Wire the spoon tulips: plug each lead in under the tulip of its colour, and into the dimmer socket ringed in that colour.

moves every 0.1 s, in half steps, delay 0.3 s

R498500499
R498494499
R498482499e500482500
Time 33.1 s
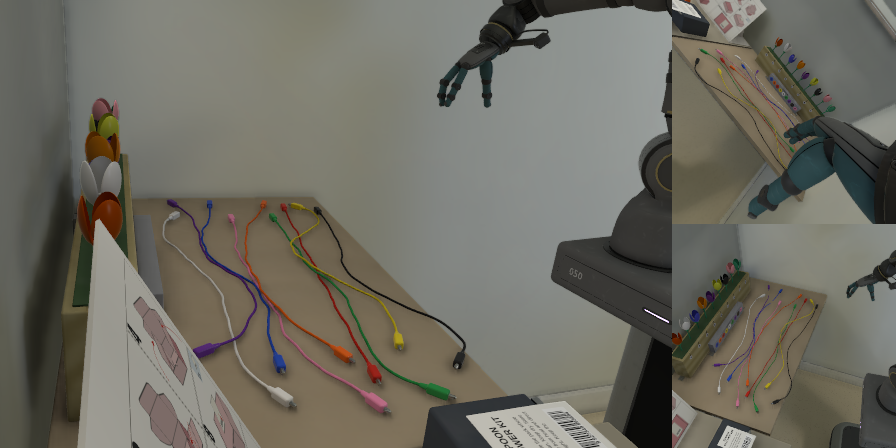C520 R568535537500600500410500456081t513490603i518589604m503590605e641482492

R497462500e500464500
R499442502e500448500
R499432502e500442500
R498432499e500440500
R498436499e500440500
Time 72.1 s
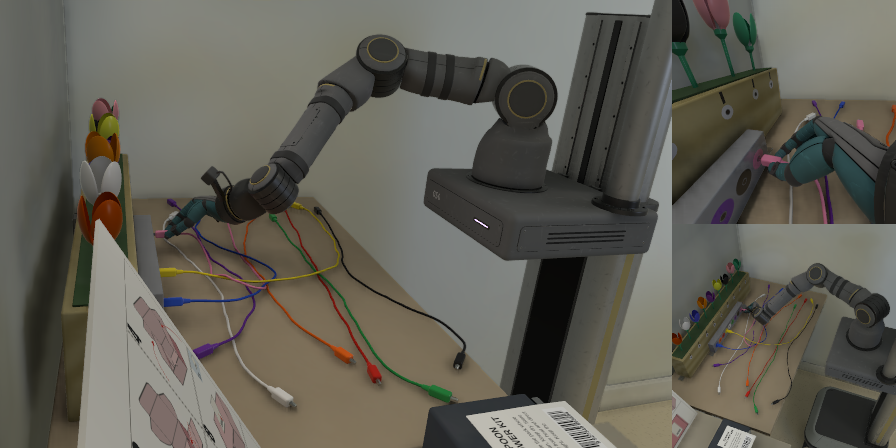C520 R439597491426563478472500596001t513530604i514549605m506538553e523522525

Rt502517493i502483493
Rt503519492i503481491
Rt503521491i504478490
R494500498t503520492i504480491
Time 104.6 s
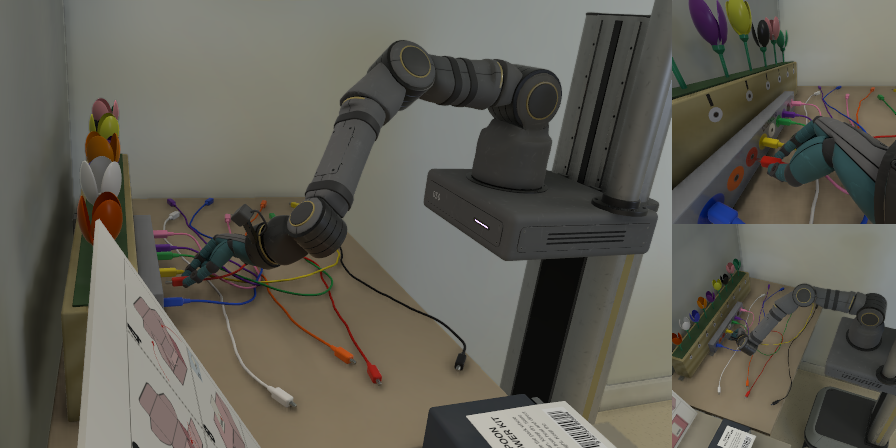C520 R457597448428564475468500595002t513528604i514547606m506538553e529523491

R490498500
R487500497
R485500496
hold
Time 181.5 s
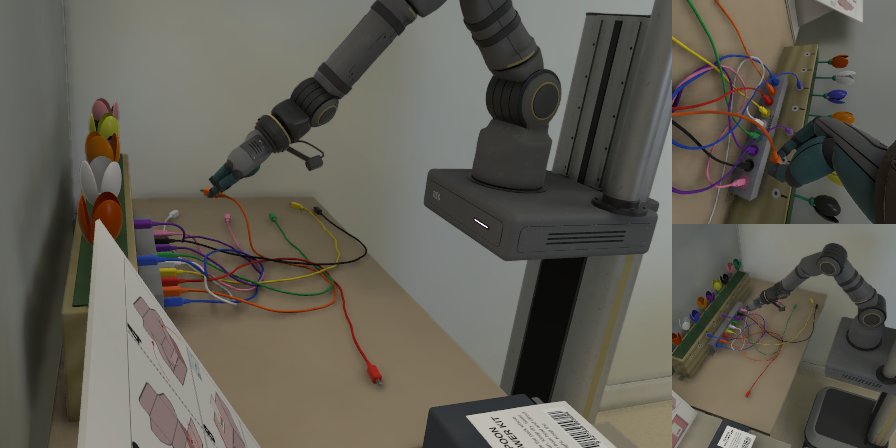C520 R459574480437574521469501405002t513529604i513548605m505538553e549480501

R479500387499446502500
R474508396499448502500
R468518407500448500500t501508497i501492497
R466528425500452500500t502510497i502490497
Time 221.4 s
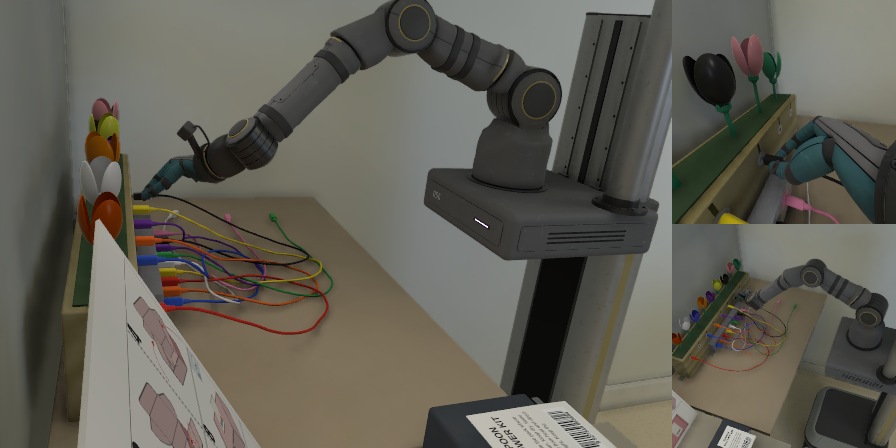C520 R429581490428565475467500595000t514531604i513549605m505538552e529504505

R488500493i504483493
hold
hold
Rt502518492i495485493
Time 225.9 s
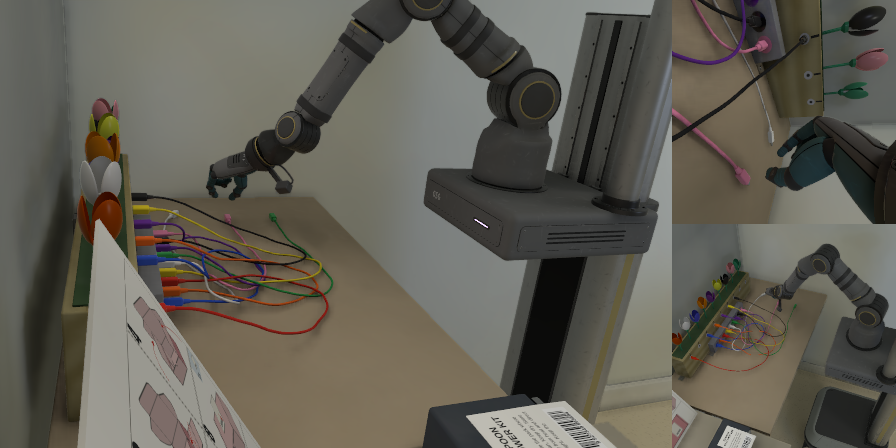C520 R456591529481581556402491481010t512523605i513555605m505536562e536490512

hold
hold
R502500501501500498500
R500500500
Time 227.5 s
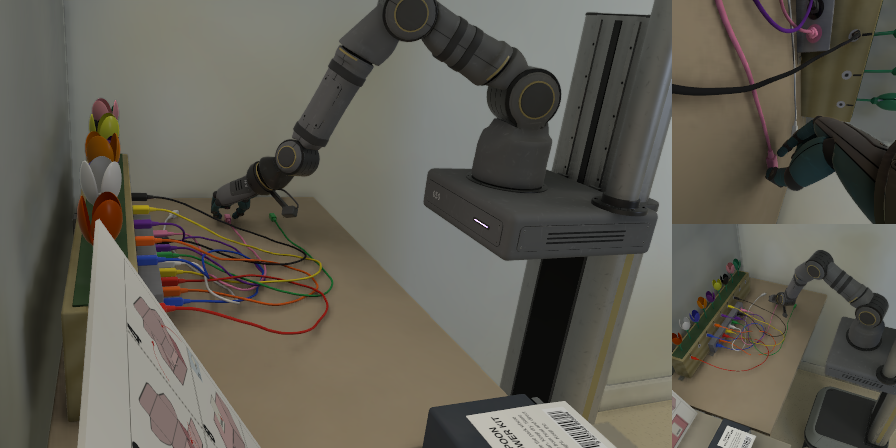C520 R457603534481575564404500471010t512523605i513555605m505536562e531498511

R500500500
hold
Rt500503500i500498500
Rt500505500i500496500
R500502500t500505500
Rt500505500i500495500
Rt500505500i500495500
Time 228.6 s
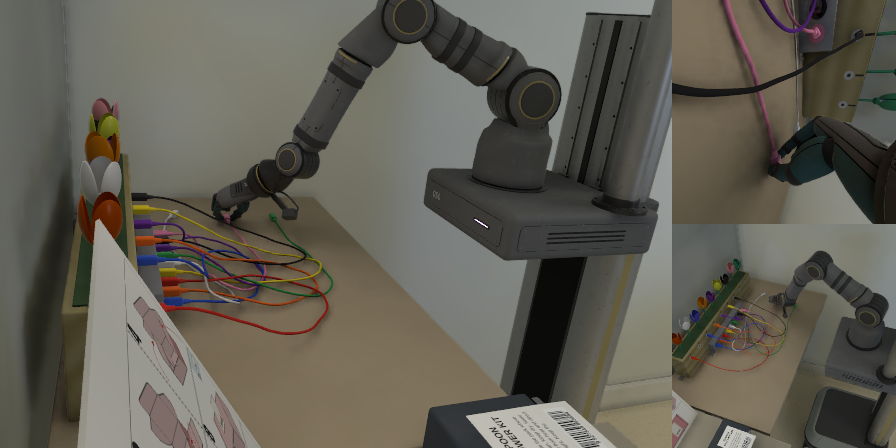C520 R457603534480575564404500471002t512529605i513551606m505536562e530499511

Rt502520492i503481491
Rt502518493
Ri503481492m500500497
Ri503482492
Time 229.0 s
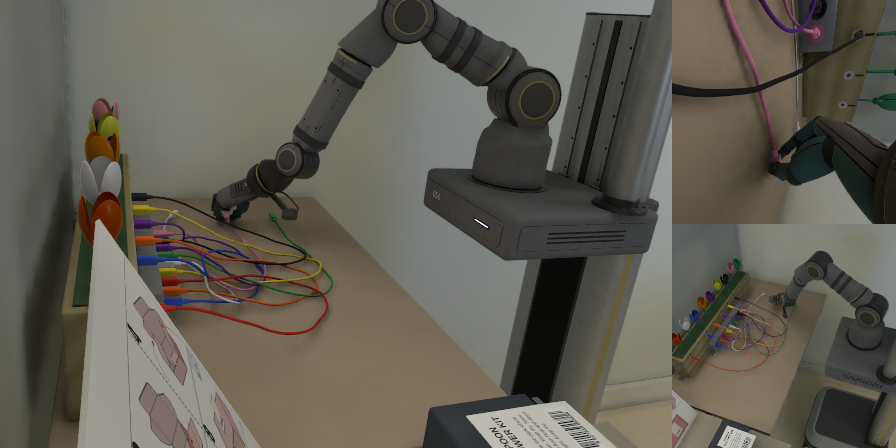C520 R456603534480574564404499471000t513531604i513550605m505537561e530499511

Rm500500497
hold
R504512498t507518493m500500497
Rt507515494i493491496
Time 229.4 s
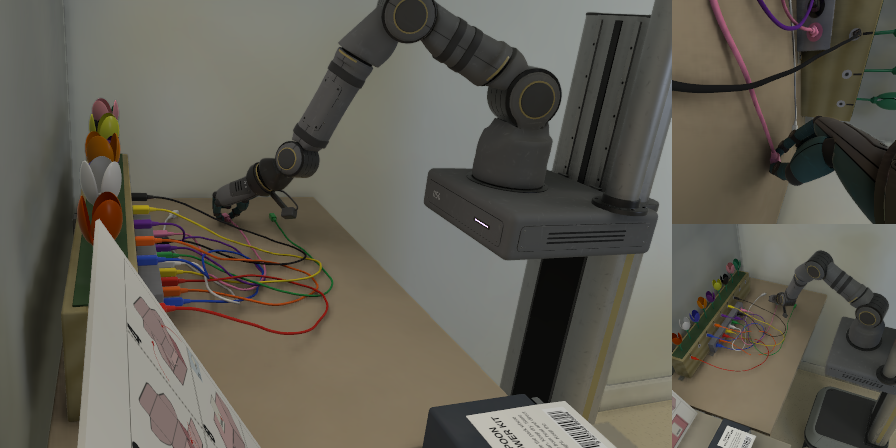C520 R456602535480574564404499471000t511531604i520547605m505537557e530499511

hold
R503508503i495490496m500501498
R500490503504496498500t512515495i500486493
R502470501505490497500
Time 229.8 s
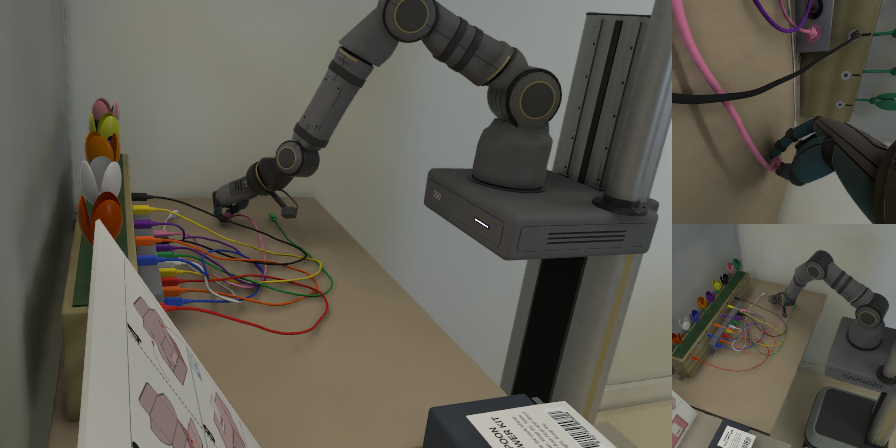C520 R457603534480575564404499471000t504535602i519544604m505537555e530499511

R504448501512478495500
R506430499516464493500t510511497i501490496e535440521
R505418497522450489500t509507499i500495498e541432529
R501414493527442486500e546432535
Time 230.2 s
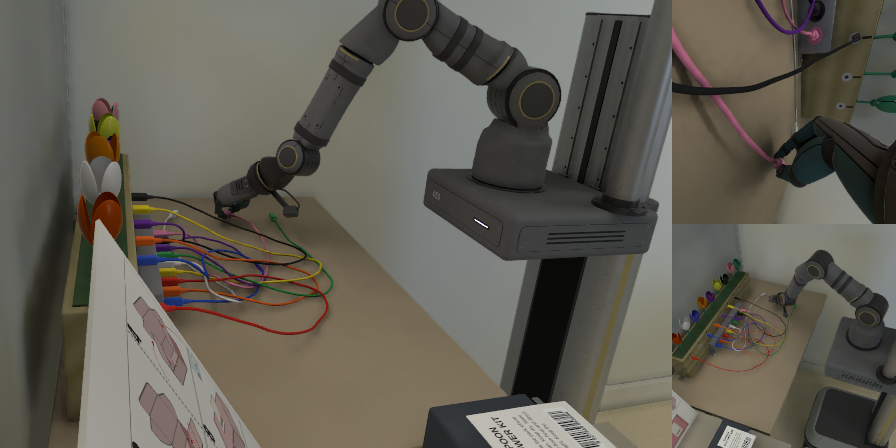C520 R457601534479574564405501469000t503532603i514546604m505538553e531498511

R493420484528436484500i501493498e541442531
R482430475531434484500t503509498e536458529
R469444462531432484500e522474526
R455456450531430484500t500510497i501490497e510490526
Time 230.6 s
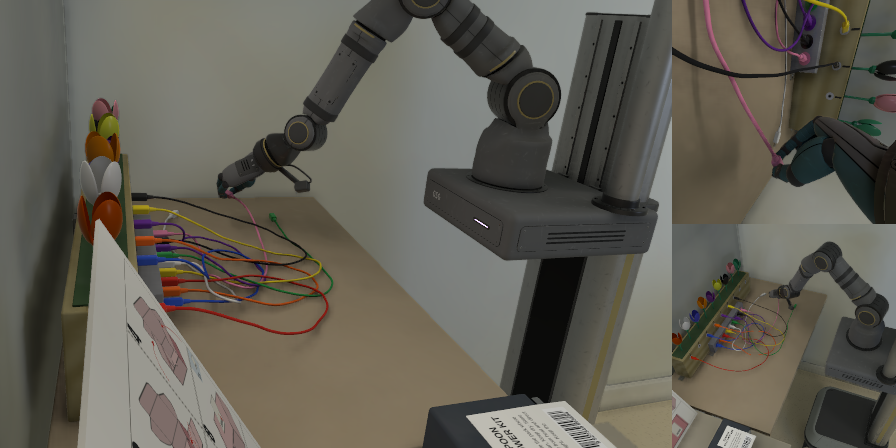C520 R457589533467568566416510447001t508530604i513548605m505538553e536489514

R446466443531430484500
R440472438531430484500t501511496i502488495
R437474435531432484500t501513495i502486494
R435476437531432484500t502514494i503485493
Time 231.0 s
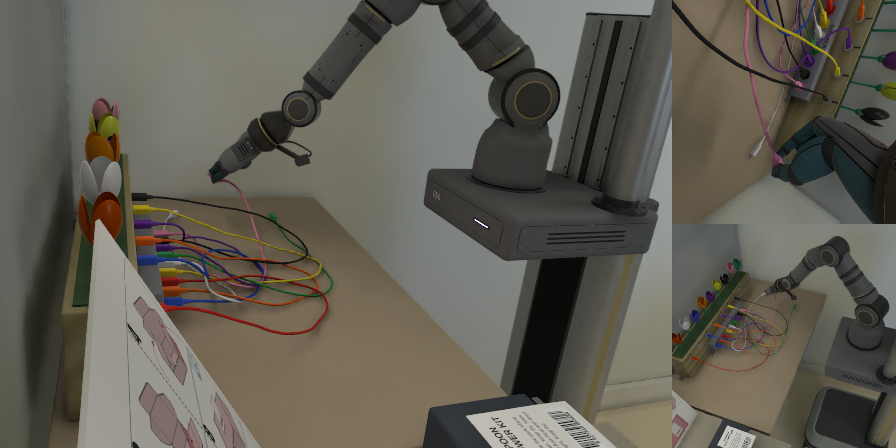C520 R452581527450561561440527424000t507530604i514549606m505538553e540484518

R434480438530432486500t503516494i502485493
R436486442530432486500t506517494i503484493
R435496450530432486500
R437508456530434486500
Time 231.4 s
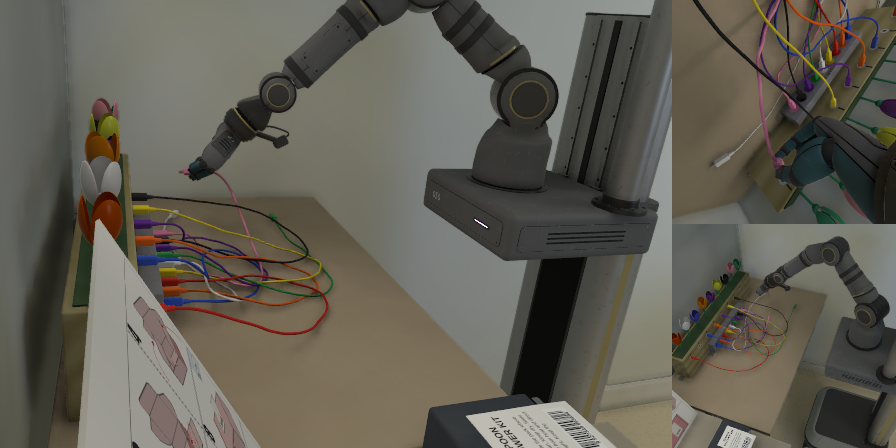C520 R442577517435557550473544415000t502532602i515546604m505538553e538486523

R446520468526442488500t515516496
R455528479522450489500
R470526489514464493500
R481520495509476495500
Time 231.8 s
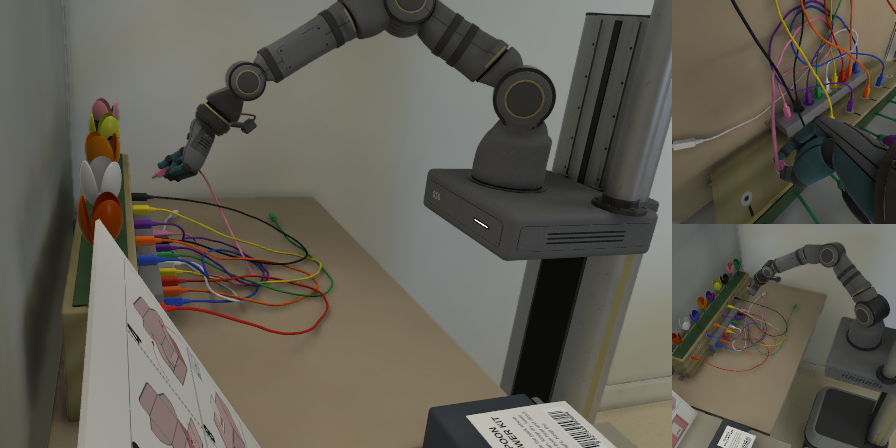C520 R432576509424556534506558419000t498534601i514542603m505538553e532496530

R490512497t516513497i502490496
Rt515507500i501496499
Rt515505500i500497499
Rt513506500
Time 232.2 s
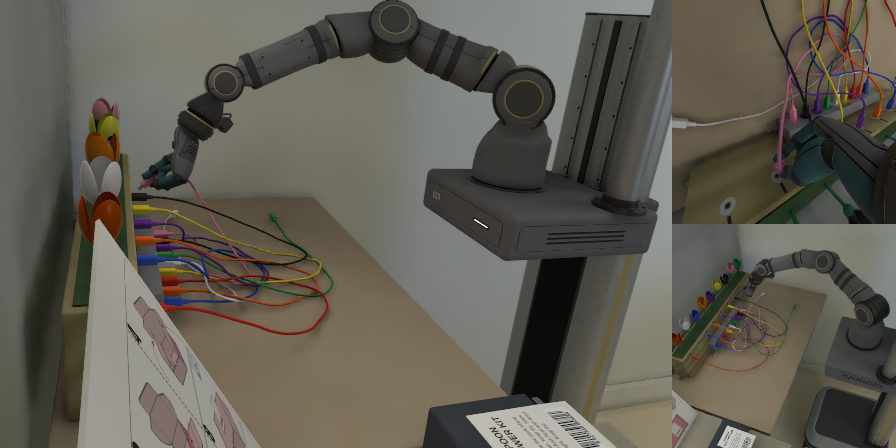C520 R427580507421557524524564427000t498535601i515542603m505538553e527507531

Ri500493497
Rt507510498
Rt504510498i501492497
Rt503508498i500493498
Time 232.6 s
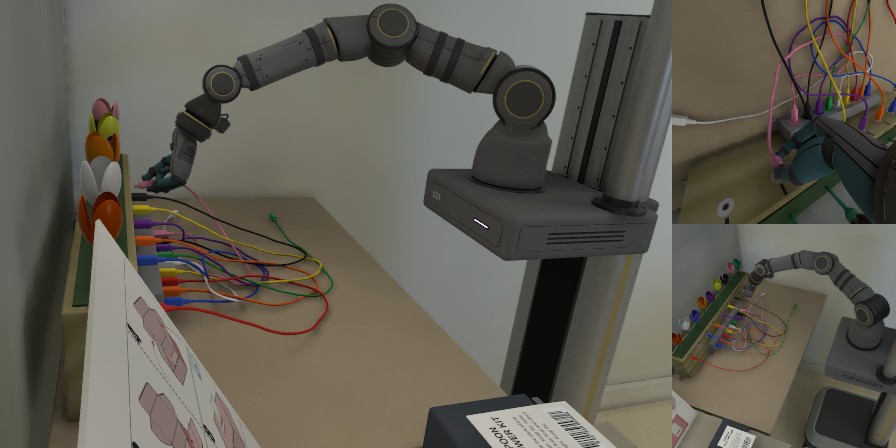C520 R427581506421557523525564428000t506531604i514548605m505538553e527509530

Rt504507498i500494498m500500502
Rt505506499i500495499
Rm500499503
hold
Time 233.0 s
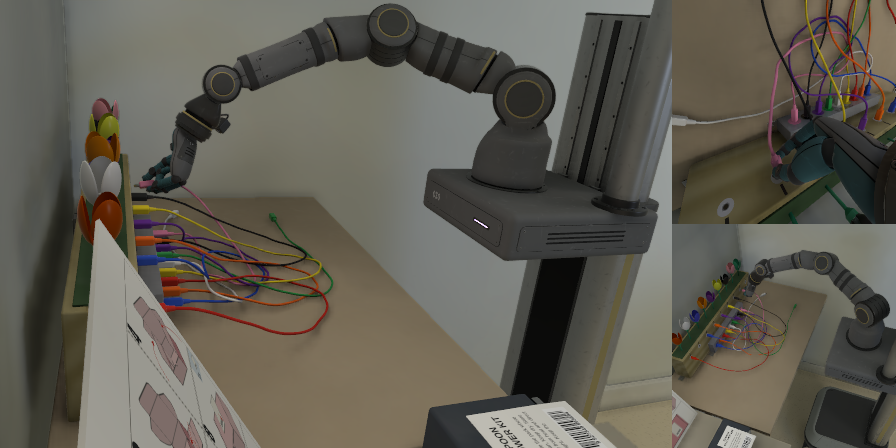C520 R427581506421557523525564428000t506530604i514548606m505538553e527509530

Ri501494498m500499502
hold
hold
hold
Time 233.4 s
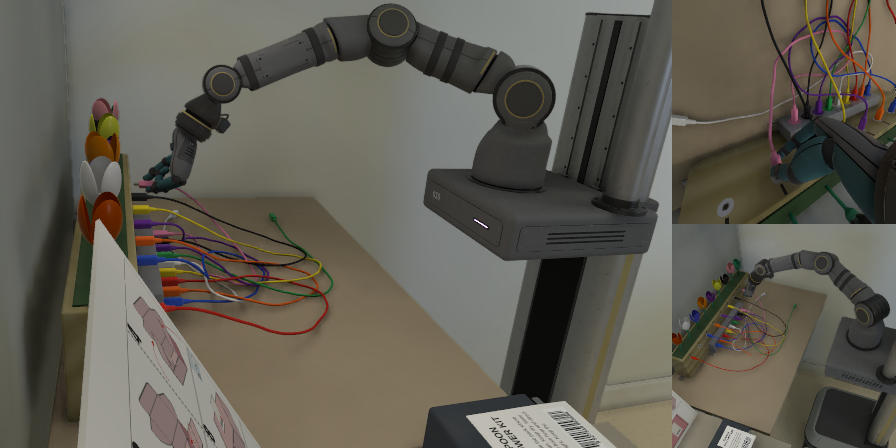C520 R427581506421557523525564428001t508529605i513549606m505537556e527509530

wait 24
R496500499500504500500t501511497i501490497
R494500498500508500500i502489496m500501498
R493502496500510500500t501511496m500500498
R493502496500510500500m500500498
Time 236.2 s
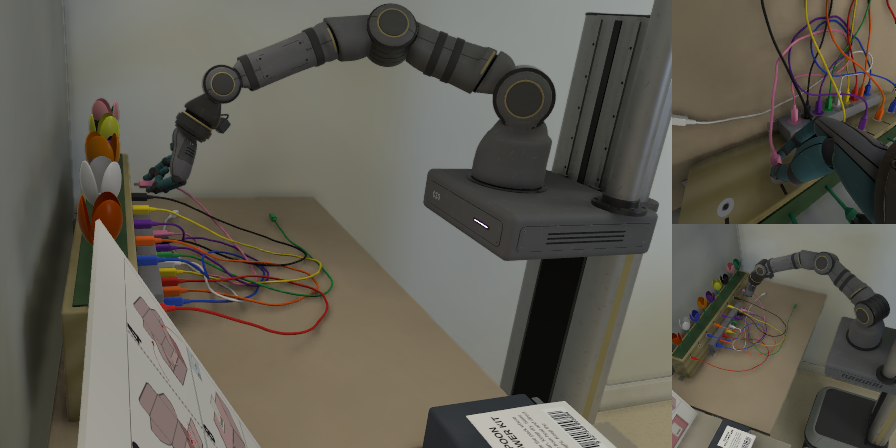C520 R427581506421557523525564428001t508529605i514549606m505536557e527509530

R490502497m500500498
R488500495
R487500494500502500500
R487500494
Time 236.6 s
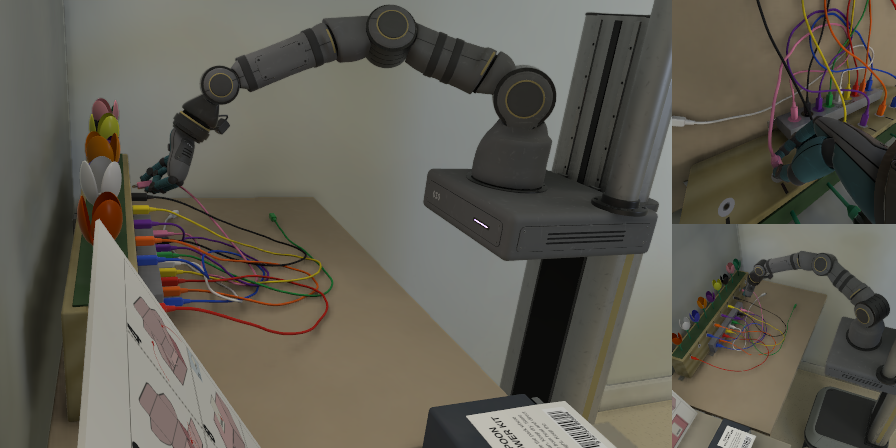C520 R426581506422557527522564427000t505530604i515547605m505537555e526510529

Rt504511497m500501499
Rt503513496i500489496
Rt504515495i501489495
R494500498t506517495i501488495
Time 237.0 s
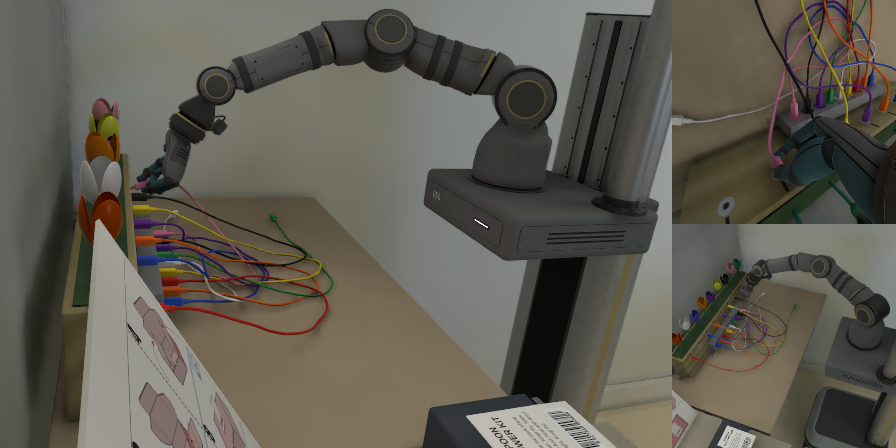C520 R424581505423557528521564426000t505531604i515546605m505537553e525512527

Rt509518495i502487494
Rt515518495i502486494
hold
Rt516514496i502488494
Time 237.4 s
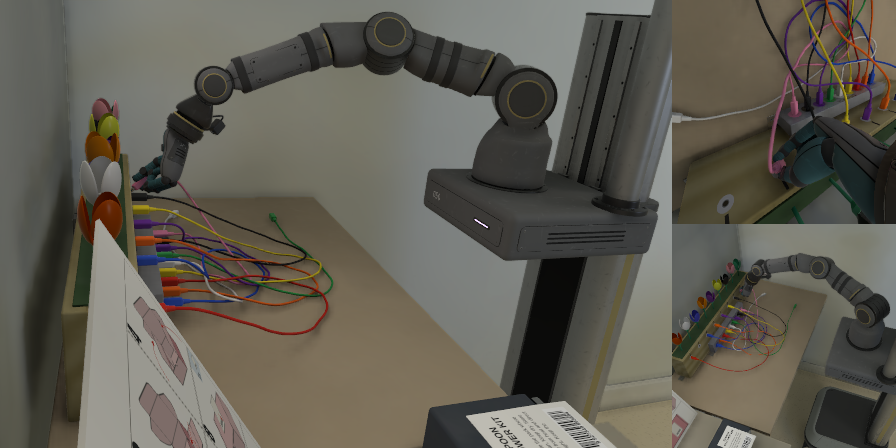C520 R423581505423557528521564426000t499533602i515543604m505538553e525513526

R504498501t516513497i502490495
R512498505t516512498i502491496
R518498507t515507500i500496498
R519500508t514503501i499499499
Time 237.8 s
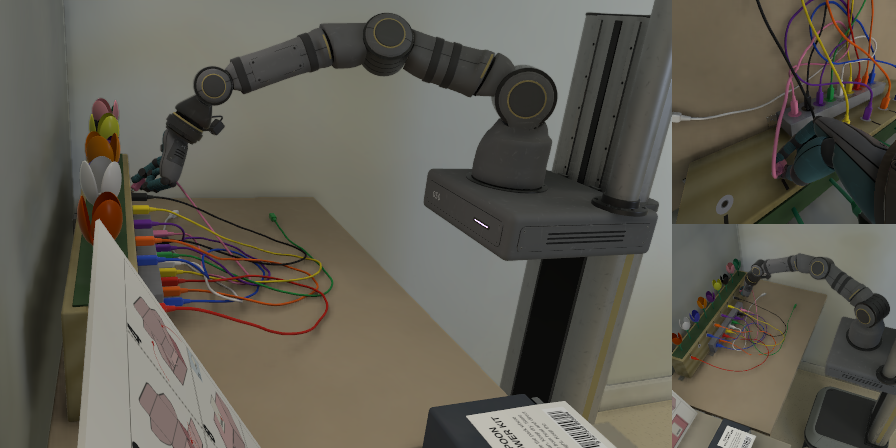C520 R423581505423557528521564426000t497536601i514541604m505538553e525513526

Ri498498499m500500501
Rt512505500m500499502
Rt507507499
Rt504508498m500499502
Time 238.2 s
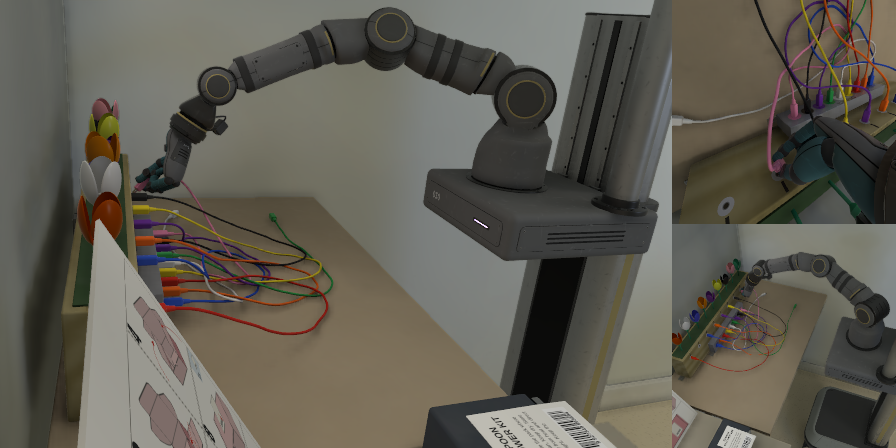C520 R425581506423557528520564426000t501534603i515545605m505538553e526510528

R502498501
hold
Rm500500501
hold
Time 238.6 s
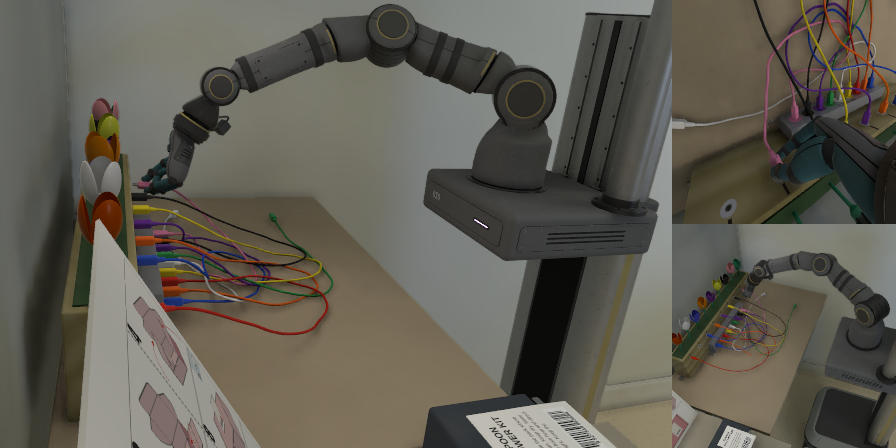C520 R426581506423557528521564426001t508529605i513549606m505537555e526509528

Rt503508498i501493498
Rm500500501
hold
hold
hold
